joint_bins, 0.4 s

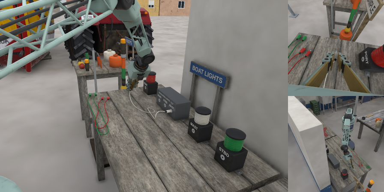R joints 42 71 63 -124 -33 -90, 968 -650 74, 59 7 -80, 6 -100 -4, 14. Torso joints 246. Camera -251 -225 599, 83 -36 -42, -39 -92 3

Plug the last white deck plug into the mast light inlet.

145 110 181 200 127 91 0 128
